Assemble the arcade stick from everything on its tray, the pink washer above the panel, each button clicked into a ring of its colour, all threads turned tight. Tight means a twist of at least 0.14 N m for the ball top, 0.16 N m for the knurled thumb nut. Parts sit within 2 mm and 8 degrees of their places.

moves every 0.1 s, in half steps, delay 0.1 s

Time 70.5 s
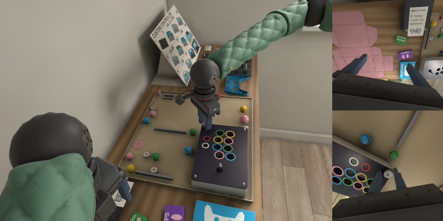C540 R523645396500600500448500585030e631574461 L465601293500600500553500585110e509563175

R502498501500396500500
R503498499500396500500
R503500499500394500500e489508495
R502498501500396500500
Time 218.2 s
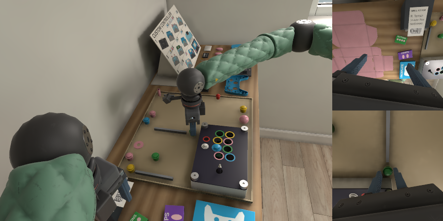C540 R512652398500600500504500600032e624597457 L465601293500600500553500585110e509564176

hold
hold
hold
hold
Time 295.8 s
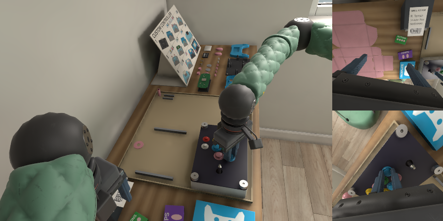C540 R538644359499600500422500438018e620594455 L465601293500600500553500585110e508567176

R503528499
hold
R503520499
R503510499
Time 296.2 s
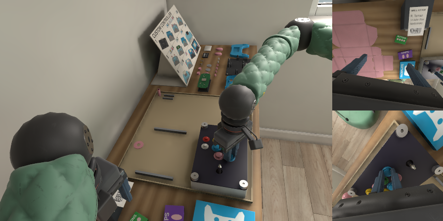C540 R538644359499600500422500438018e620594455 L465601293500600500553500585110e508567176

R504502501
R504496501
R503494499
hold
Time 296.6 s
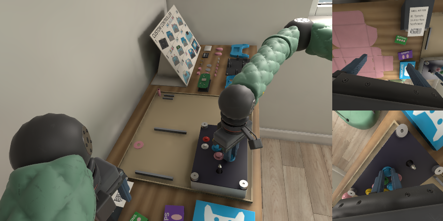C540 R538644359500600500422500438018e620594455 L465602293501600500553500585110e508567176

hold
hold
hold
R503494499500500500510
R503494499500500500506
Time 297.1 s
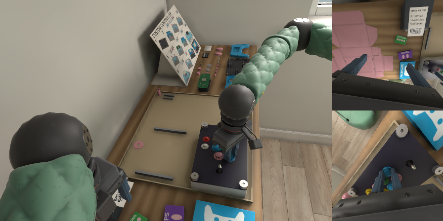C540 R538644359500600500422500438018e620594455 L465601293500600500553500585110e508567176

hold
hold
R503492502
R502482504
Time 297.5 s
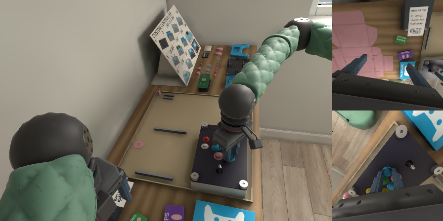C540 R538644359500600500422500438024e620593455 L465601293500600500553500585110e508567176

R497476512500504500500
R485474529500508500500e503486502
R472478551500514500500
R463486572500518500500
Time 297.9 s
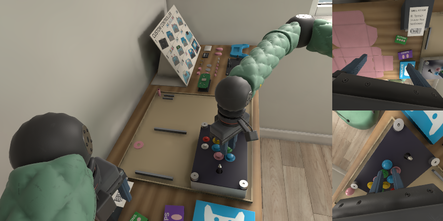C540 R535639364500600500419500441024e621591456 L465601293500600500553500585110e508566176

R458494583500520500500
R452490588499522502500
R454492585499522502500
R455492583502522501500
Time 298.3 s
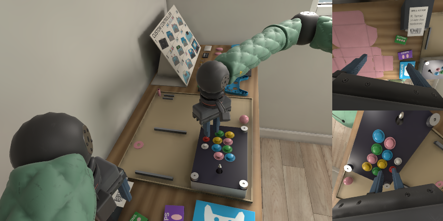C540 R525638382500600499411500455024e625590458 L465601293500600500553500585110e508566176

R453492587502522501500
R453494587502522501500
R456496586502522501500
R453496587500522500500
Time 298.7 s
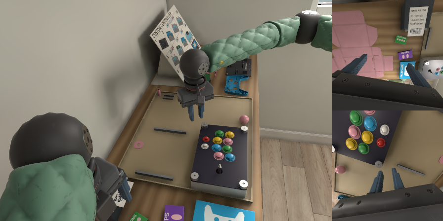C540 R514637401500600500404500471024e627589459 L465601293500600500553500585110e509566176

R453496587500522500500
R454498585502522501500
R454500585501522503500
R455502583501522503500
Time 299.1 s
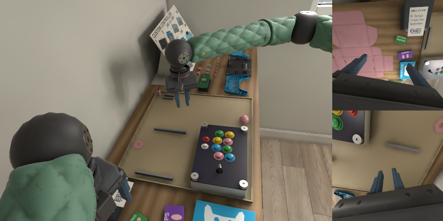C540 R504637420501600500401500487024e625589458 L465601293500600500553500585110e509566176

R454502585502522501500
R454504585502522501500
R455506583502522501500
R453508587502522501500
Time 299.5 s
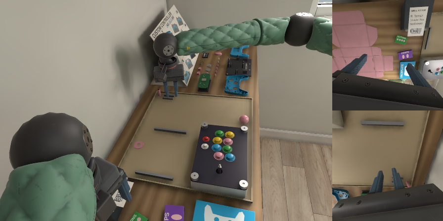C540 R493638439500600500400500505024e620589455 L465601293500600500553500585110e509566176

R454508582502522501500
R456510579502520501500
R462512571502518501500
R472512556502514501500
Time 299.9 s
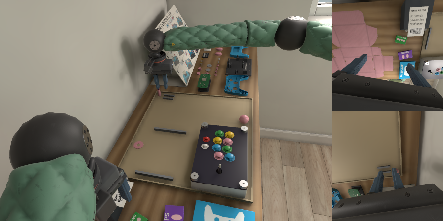C540 R483641457500600500402501521024e611589449 L465601293500600500553500585110e509566176

R481512538502510501500
R491512520
R497510508501502503500
R501506503
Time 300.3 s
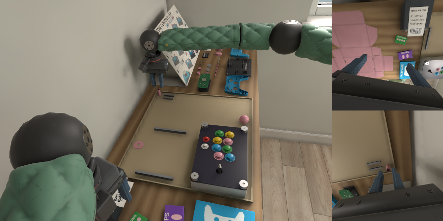C540 R478644465500600500404500527024e605590444 L465601293500600500553500585110e509566176

R503502502500500500500
R503498499
hold
hold
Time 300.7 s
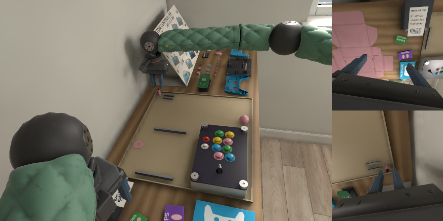C540 R478645465500600500404500527024e605590444 L465601293500600500553500585110e509566176

hold
R504506501
R504516501
R504520501
R503518499
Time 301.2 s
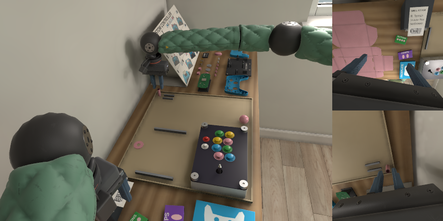C540 R478647465500600500404500527024e605591444 L465601293500600500553500585110e509566176

R503514499
R503508499
hold
hold
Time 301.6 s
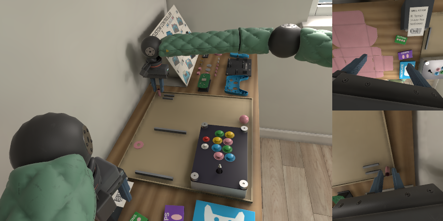C540 R478651465500600500404500527024e605593444 L465601293500600500553500585110e509566176

R504498501500500500476
hold
hold
hold
hold
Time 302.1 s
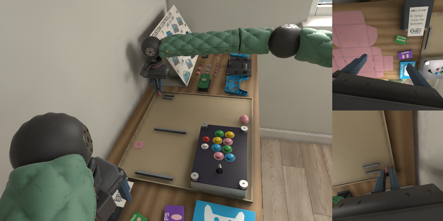C540 R478651465500600500404500527012e605593444 L465601293500600500553500585110e509566176

hold
R505486496
R507476490
R514470473
R523470455
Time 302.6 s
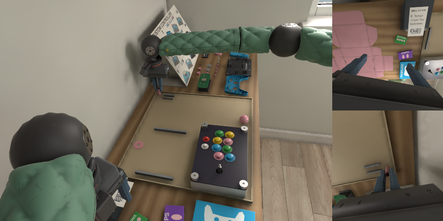C540 R479649464500600500404500527012e605592445 L465601293500600500553500585110e509566176

R531470437
R538470419
R539472411
R539472411
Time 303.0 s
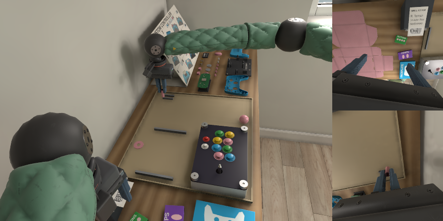C540 R485643450500600501404499527012e613590450 L465601293500600500553500585110e509566176

R540472409
R541472407
R541474407
R543474406
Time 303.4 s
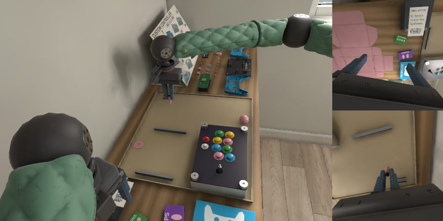C540 R493638431500600501404499527012e618589454 L465601293500600500553500585110e509566176

R541476407
R541478407
R541480407
R541482407
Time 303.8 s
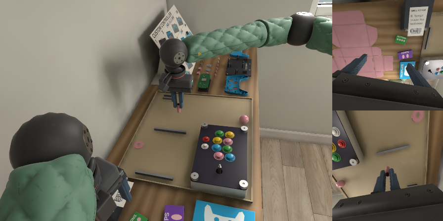C540 R502633410500600501404499527012e620588455 L465601293500600500553500585110e509566176

R543484406
R541484404
R543484406
R543486408
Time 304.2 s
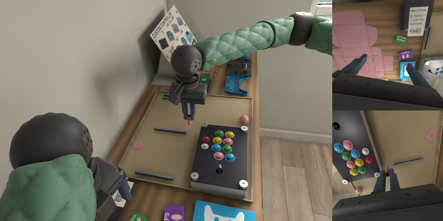C540 R510630389500600500404500527012e618588454 L465601293500600500553500585110e509566176

R543486406
R540488409e470500480
R540490409e469496479
R541492412
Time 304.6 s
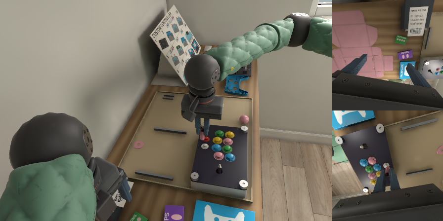C540 R519627369500600500404500527012e614587451 L465601293500600500553500585110e508566176

R535494424
R528498441
R522504457
R515508474
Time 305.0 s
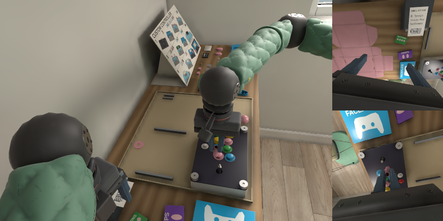C540 R526627352500600500404500527012e608586447 L465601293500600500553500585110e508566176

R509508487
R505506493
hold
R503500499
